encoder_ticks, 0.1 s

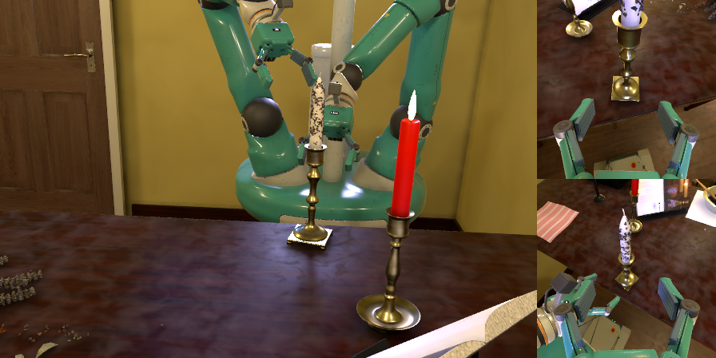R joints -24 -13 116 -15 36 -6, 438 -121 1250, 66 37 -65, 50 -86 2, 85. L joints -50 19 132 -100 37 116, 438 -47 1089, 76 -20 -62, -26 -97 0, 85. Torso joints 564. Camera 1517 -113 1450, -94 -4 -35, -5 100 3
1777,1900,3371,1880,2460,1981,85,1484,2261,3555,909,2469,3365,85,564

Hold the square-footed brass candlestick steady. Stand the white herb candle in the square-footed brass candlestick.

done
